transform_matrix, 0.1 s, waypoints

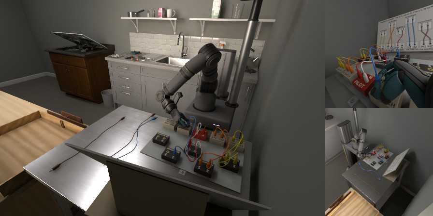R 372 5 150, -22 80 -56, 97 26 0, 1, tips 15 29 89, 16 47 92, 5 38 53. Base. Camera 1025 187 621, -78 -40 -49, -47 88 1
matrix: -0.143 0.966 -0.216 0.372 0.541 0.260 0.800 0.005 0.829 -0.002 -0.559 0.150; gripper: 0.001; thumb: 0.015 0.029 0.089; index: 0.016 0.047 0.092; middle: 0.005 0.038 0.053
base: 0.000 0.000 0.000

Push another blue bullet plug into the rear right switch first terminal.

matrix: -0.143 0.966 -0.215 0.371 0.535 0.258 0.804 0.004 0.833 0.000 -0.554 0.151; gripper: 0.005; thumb: 0.015 0.025 0.089; index: 0.015 0.050 0.092
base: 0.000 0.001 0.000
